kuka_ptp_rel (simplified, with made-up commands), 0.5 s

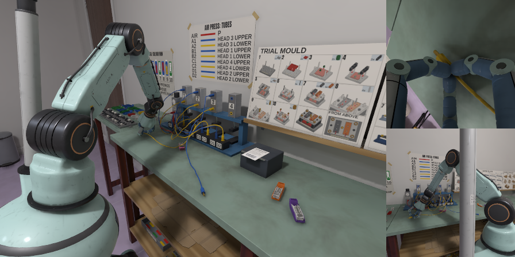R joints -34 36 100 56 31 69, 382 435 20, -6 57 -82, 7 -81 -58, 2, tips 0 -8 131, 8 3 133, -10 4 133. Torso joints 202. Base. Camera -111 -610 438, 60 73 -34, 77 -64 -2

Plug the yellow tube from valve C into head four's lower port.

PTP_REL {A1 -0.12, A2 -1.30, A3 0.12, A4 -1.61, A5 0.61, A6 1.98}
GRIP(0.0)
SET_thumb({thumb_x 0.0, thumb_y 3.8, thumb_z -1.9})
SET_index({index_x -2.8, index_y -2.1, index_z -1.8})
SET_middle({middle_x 2.6, middle_y -2.3, middle_z -2.3})
